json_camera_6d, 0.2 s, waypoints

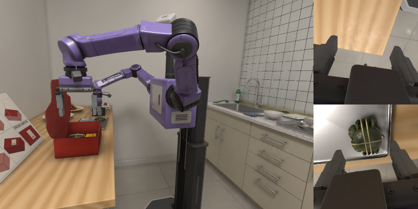R -451 63 1300, 4 98 20, -27 -18 95, 79. L -272 25 572, -6 96 26, 96 -2 28, 94. Base. Camera 379, 3 -98 -18
{"right": {"position": [-0.451, 0.063, 1.300], "rotation": [-0.962, 0.090, -0.259, -0.272, -0.179, 0.946], "gripper": 0.079}, "left": {"position": [-0.272, 0.025, 0.572], "rotation": [-0.277, -0.263, 0.924, 0.959, -0.020, 0.282], "gripper": 0.094}, "base": [0.000, 0.000, 0.000]}

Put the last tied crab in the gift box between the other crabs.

{"right": {"position": [-0.452, 0.103, 1.307], "rotation": [-0.962, 0.085, -0.260, -0.272, -0.176, 0.946], "gripper": 0.079}, "left": {"position": [-0.273, 0.024, 0.572], "rotation": [-0.274, -0.260, 0.926, 0.960, -0.018, 0.279], "gripper": 0.094}, "base": [0.000, 0.000, 0.000]}
